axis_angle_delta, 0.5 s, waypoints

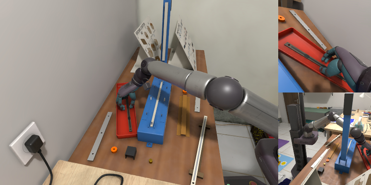R 681 -308 24, 1 0 -100, 99 12 1, 22, tips 15 29 125, 24 65 126, 7 65 125, -10 40 66, -22 39 59. Base. Camera 607 360 596, 1 -81 -59, -100 1 -4

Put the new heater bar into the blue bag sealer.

position: -5.0 4.1 7.0; rotation: 0.00 0.00 -1.00 6.0; gripper: 2.1; thumb: 0.0 0.0 0.0; index: 0.1 0.0 0.0; middle: 0.0 0.0 0.0; ring: 0.1 -0.1 -0.1; little: 0.0 0.0 0.0
base: 0.0 0.0 0.0
